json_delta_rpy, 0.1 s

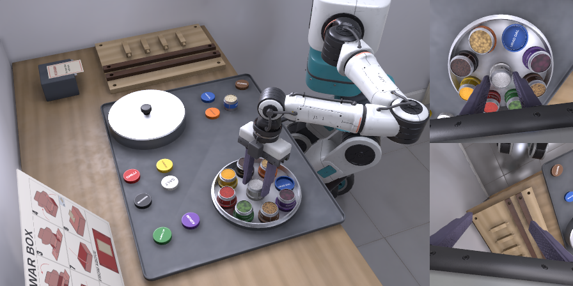R 514 -107 253, 0 0 -100, 0 100 0, 128. L 207 569 44, 7 12 -99, -87 49 0, 52. Base. Camera 100 1378 983, 19 -69 -69, -97 -25 -1

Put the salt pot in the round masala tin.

{"left": {"position": {"x": 0.0, "y": 0.0, "z": 0.6}, "grip": 0.45}}
